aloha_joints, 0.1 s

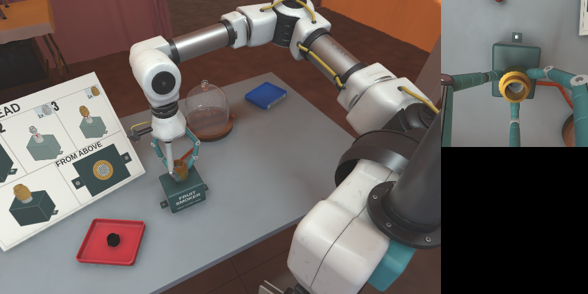R joints 106 21 -97 98 -77 86 -61, 443 44 122, 0 0 -100, 74 -68 0, 39, tips 0 -25 198, 23 13 199, -22 14 199. Torso joints 365. Base. Camera 3 272 688, 53 -46 -71, -68 -73 -4
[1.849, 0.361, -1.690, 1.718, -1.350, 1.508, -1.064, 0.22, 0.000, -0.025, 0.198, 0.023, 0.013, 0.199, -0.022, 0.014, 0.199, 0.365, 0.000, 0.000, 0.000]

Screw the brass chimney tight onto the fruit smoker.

[1.886, 0.359, -1.740, 1.720, -1.319, 1.468, -0.420, 0.14, 0.000, -0.002, 0.191, -0.010, -0.004, 0.186, 0.007, -0.004, 0.187, 0.367, 0.000, 0.000, 0.000]
